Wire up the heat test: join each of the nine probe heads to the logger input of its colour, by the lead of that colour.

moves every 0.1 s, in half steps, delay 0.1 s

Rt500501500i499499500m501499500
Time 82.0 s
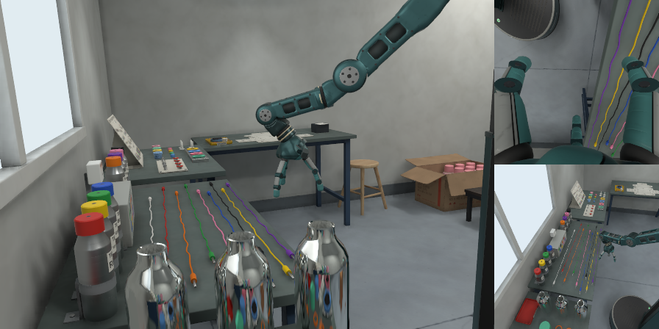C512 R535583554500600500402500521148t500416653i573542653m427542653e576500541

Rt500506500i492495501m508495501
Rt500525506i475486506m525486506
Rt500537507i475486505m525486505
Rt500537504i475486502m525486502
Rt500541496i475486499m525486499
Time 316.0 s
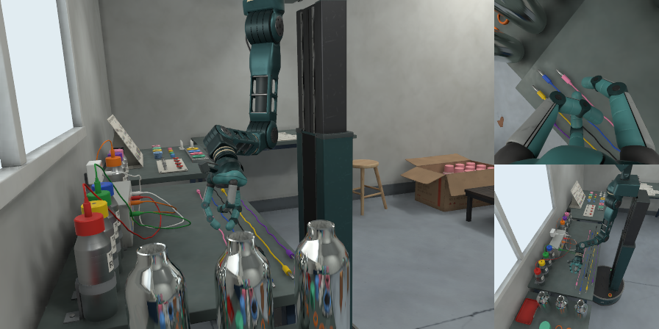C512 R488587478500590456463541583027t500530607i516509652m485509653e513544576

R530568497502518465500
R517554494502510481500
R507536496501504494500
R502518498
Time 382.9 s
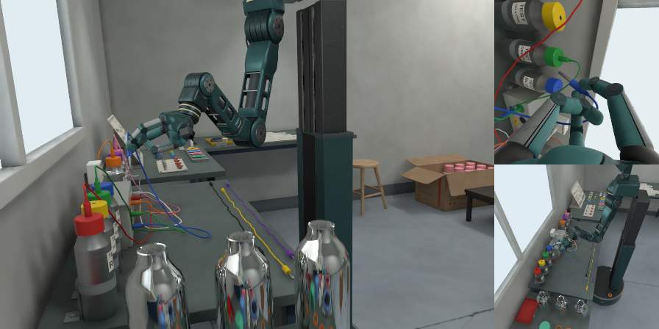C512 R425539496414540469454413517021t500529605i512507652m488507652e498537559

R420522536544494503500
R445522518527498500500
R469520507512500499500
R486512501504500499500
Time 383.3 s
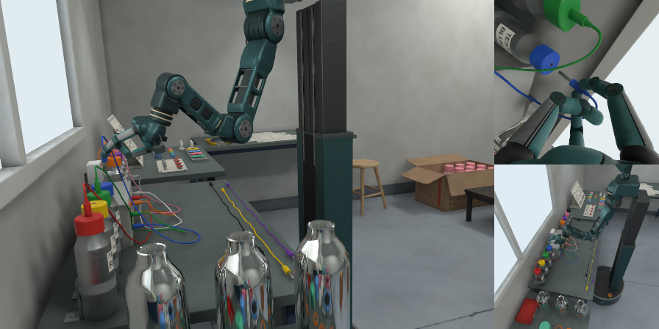C512 R410543503413545477456411491021t500529605i512507652m488507652e491534556

hold
R500500498500500500500
hold
R500500500
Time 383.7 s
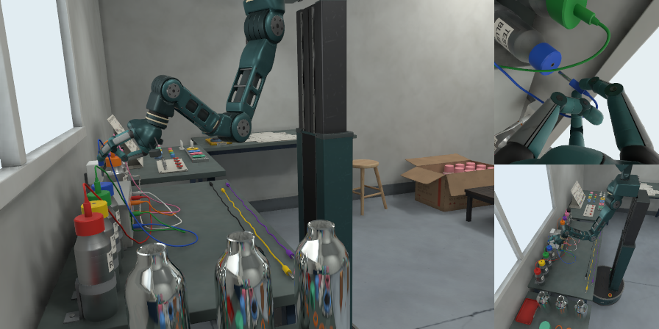C512 R408544504414546478456411489021t500529605i512507652m488507652e491534556

hold
hold
R498512498
R495520497
R496522499
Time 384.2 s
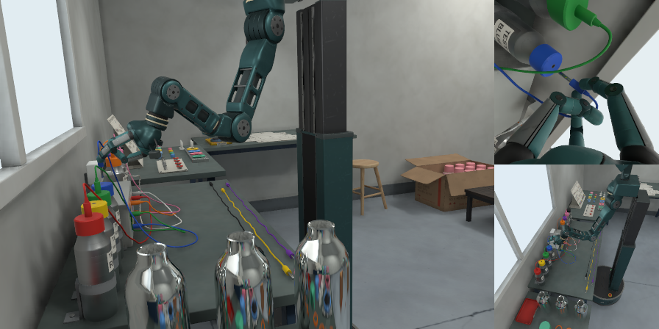C512 R408546503414546478456411489021t500529605i512507652m488507652e491534556

R498516498
R500514500
R502512500
R502512500
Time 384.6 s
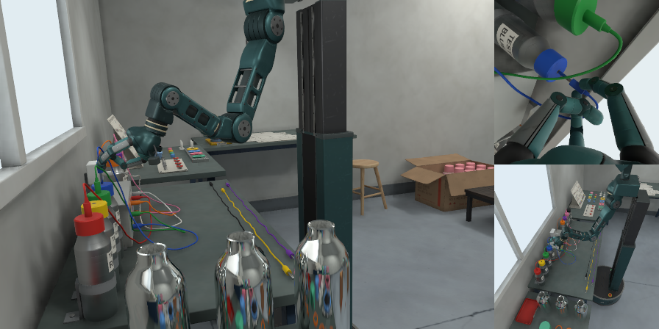C512 R408549503414545478456411489021t500529605i512507652m488507652e491535557

R502510500
R502508502
hold
R500500500
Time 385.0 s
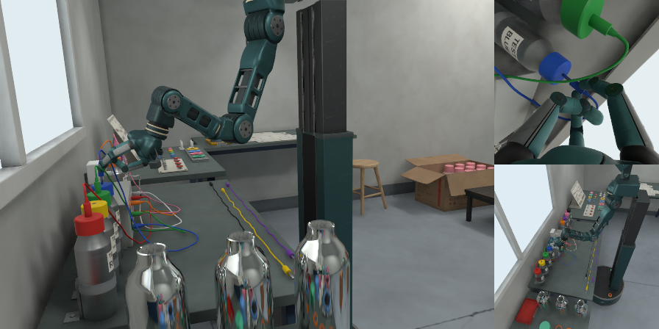C512 R408551503414546478456411489021t500529605i512507652m488507652e492535558

hold
hold
R498502500
R498506498
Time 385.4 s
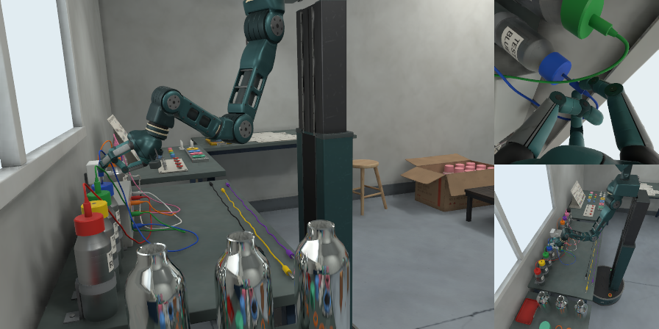C512 R408551503414546478456411489021t500529605i512507652m488507652e492535558

R498510498
R500514500
R500518500
R500518500
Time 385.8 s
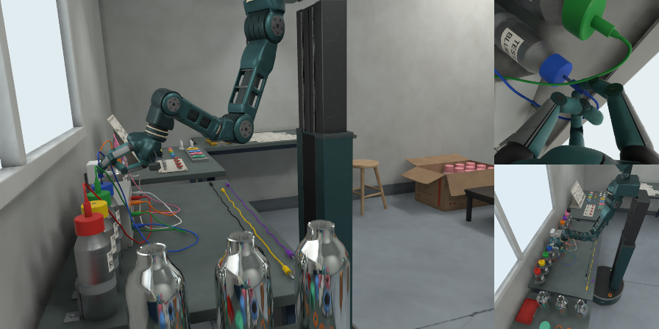C512 R408553503413545478456411489021t500529605i512507652m488507651e492535558

R498512500
hold
hold
hold
Rt500500501i506503500m494503500
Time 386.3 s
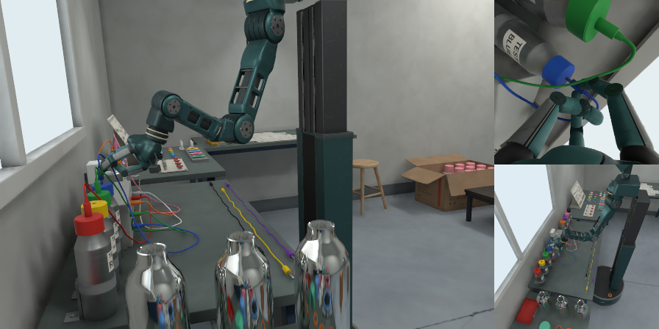C512 R407554503413545478456411490021t500529605i512507652m488507651e492535558

Ri508505499m491505499
Ri510506499m489506499
Rt500500499i506503500m495503500
Ri499499502m502499502
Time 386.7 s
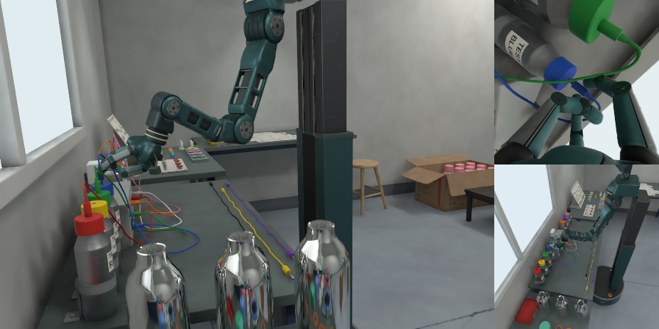C512 R407555503414546478456411489035t500529606i520512650m479512650e492536558

Ri496498502m505497502
Ri495497501m505497501
Rt500500501
hold
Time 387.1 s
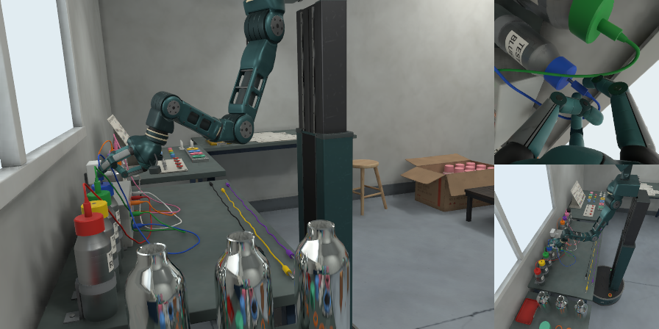C512 R407555503414546478456411489028t500529605i517510652m483510652e492535558

hold
R498488500
R498476502
R496474501
R496482499
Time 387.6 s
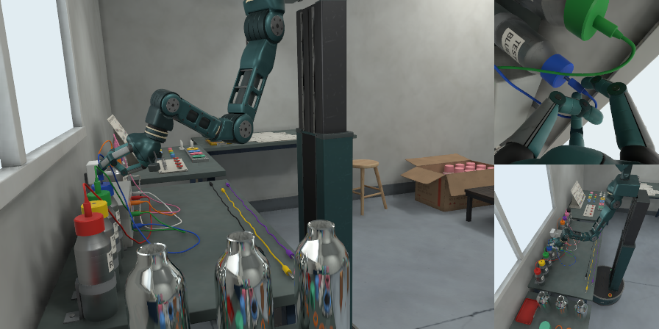C512 R407552503414545478456411489027t500529606i515509652m484509652e491535557

hold
R500498500
hold
hold
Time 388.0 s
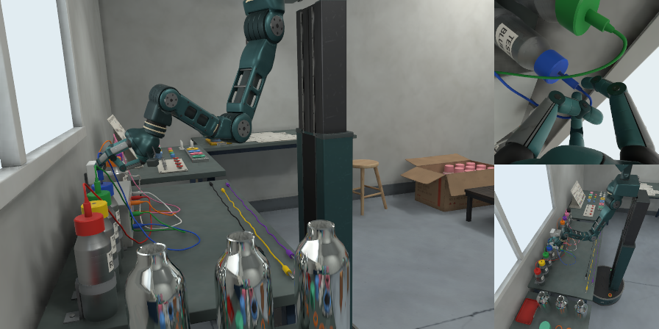C512 R407550503414546478456411489027t500529606i515509652m484509652e491534557

Ri489493498m512493498
hold
hold
Ri490494496m510494496
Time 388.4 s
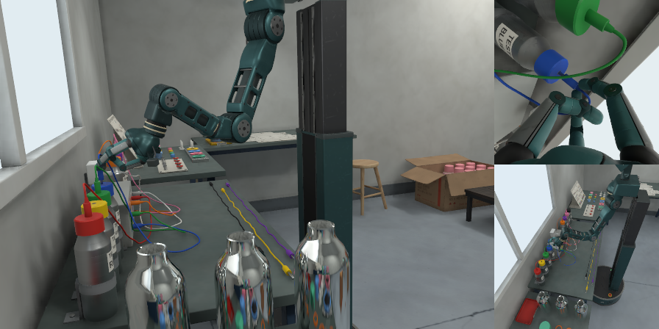C512 R407550503414545478456411489018t500529606i510506653m490506653e491534557

Ri485491492m515491492
Ri482489489m519489489
Ri480488487m520488486
Rt500500499i479488486
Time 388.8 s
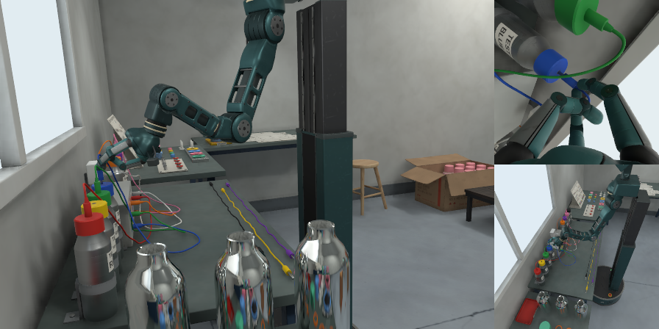C512 R407550503414545478456411489016t500529605i509505653m492505653e491534557

Rm521488485
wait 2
R498506500
R496510499
R498516498502498500500
R498522500
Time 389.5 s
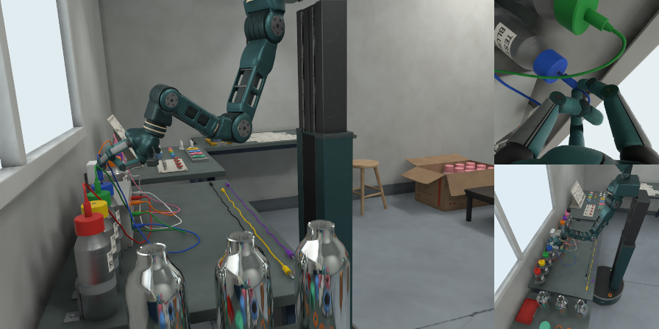C512 R406550503413544478457410489016t500529605i509505653m491505653e491534557

R498528500502500498500
R498534500
R498538500
R498542500
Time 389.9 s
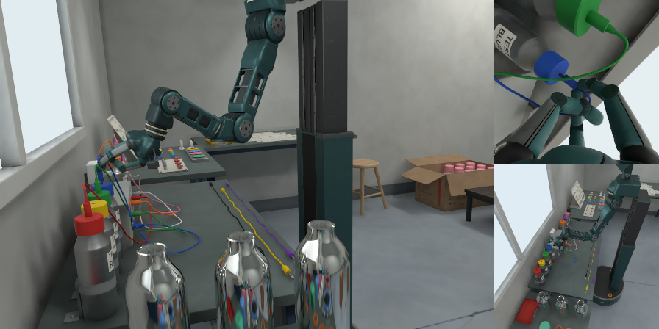C512 R407553503413544478457410489016t500529605i509505653m491505653e492535558

hold
hold
hold
R496514499
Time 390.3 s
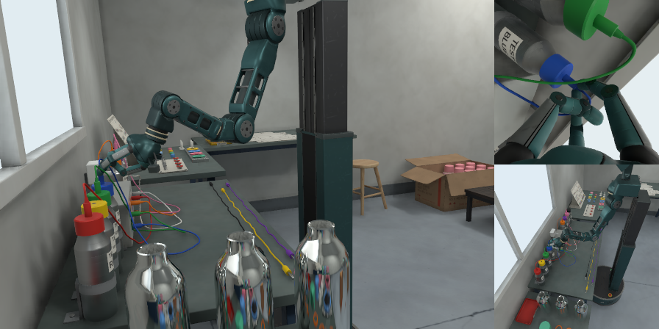C512 R407553503413543477458410490017t500529605i509505653m491505653e492535558

R496506499
R496500499
R496498499
hold
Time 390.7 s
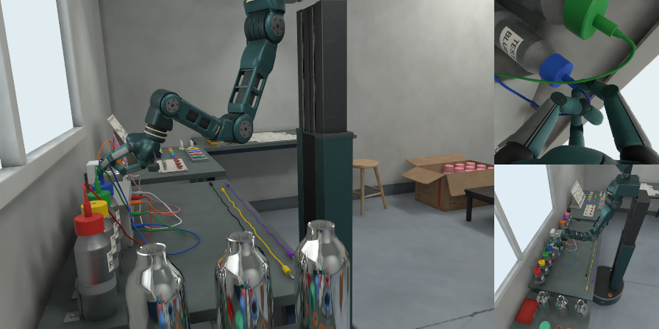C512 R407553503414545478456411489016t500529605i509505653m491505653e492535558

hold
Ri511506500m489506500
Ri510506499m490506499
Rt500500501i510506499m490506499
Ri507504500m493504500
